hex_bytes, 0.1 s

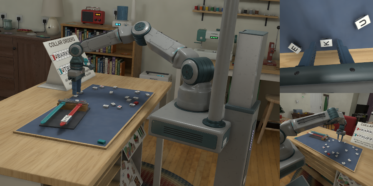R -301 553 1846, 1 100 1, -25 1 -97, 42. Camera 601, 2 28 96, 100 -6 0

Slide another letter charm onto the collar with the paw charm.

7FD8068478008008009E4
